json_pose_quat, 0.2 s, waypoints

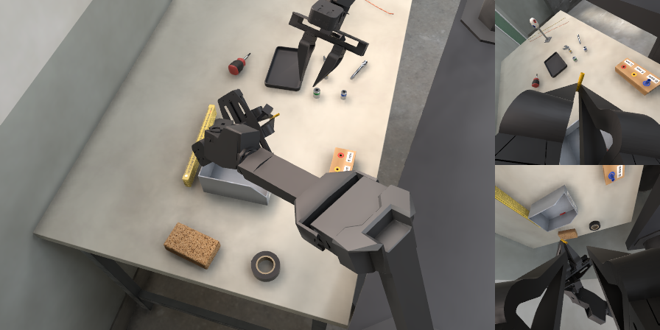R 398 58 280, 16 65 -74, -99 10 -13, 26. L 455 134 215, -7 -79 -60, -68 48 -55, 4. Camera 188 636 938, 30 -45 -84, -90 -43 -10
{"right": {"position": [0.398, 0.058, 0.280], "rotation": [0.306, -0.644, 0.674, 0.193], "gripper": 0.026}, "left": {"position": [0.455, 0.134, 0.215], "rotation": [0.191, 0.315, -0.839, 0.402], "gripper": 0.004}}

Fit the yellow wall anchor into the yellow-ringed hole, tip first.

{"right": {"position": [0.419, 0.056, 0.303], "rotation": [0.345, -0.650, 0.648, 0.198]}, "left": {"position": [0.451, 0.129, 0.225], "rotation": [0.254, 0.438, -0.758, 0.411], "gripper": 0.000}}
